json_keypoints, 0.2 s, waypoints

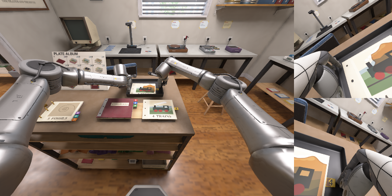R 814 -113 23, 1 7 -100, 91 -41 -2, 0, tips 22 47 87, 20 44 132, 7 47 80, -11 44 72. L 818 140 25, 2 -7 -100, -100 -4 -2, 75, tips 9 11 133, 17 -113 134, 6 -47 80, -11 -43 71. Base. Head 0 42. Camera 142 0 514, 74 0 -67, 0 -100 0
{"right": {"points": [813.0, -120.8, 142.4, 805.3, -108.5, 22.9, 823.5, -116.8, 22.5], "thumb": [22.4, 47.3, 86.8], "index": [19.9, 44.0, 131.6], "middle": [6.8, 47.0, 80.5], "ring": [-10.7, 43.6, 71.6]}, "left": {"points": [814.9, 148.9, 144.5, 770.1, 138.0, 23.9, 865.3, 141.9, 25.8], "thumb": [8.6, 11.4, 132.6], "index": [16.6, -113.2, 133.7], "middle": [6.5, -46.9, 80.2], "ring": [-10.6, -43.3, 71.1]}, "base": [0.0, 0.0, 0.000], "head": [0.001, 0.732]}

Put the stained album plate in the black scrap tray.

{"right": {"points": [813.4, -121.6, 159.3, 805.7, -109.3, 39.7, 823.9, -117.6, 39.4], "thumb": [22.1, 47.5, 87.4], "index": [18.9, 47.0, 132.6], "middle": [6.3, 46.8, 79.8], "ring": [-10.7, 43.5, 71.6]}, "left": {"points": [814.3, 149.0, 161.4, 769.7, 138.1, 40.8, 864.5, 142.1, 42.7], "thumb": [8.6, 10.4, 132.6], "index": [16.7, -113.2, 134.7], "middle": [6.5, -46.9, 80.4], "ring": [-10.6, -43.3, 70.9]}, "base": [0.0, -0.2, 0.000], "head": [0.003, 0.733]}
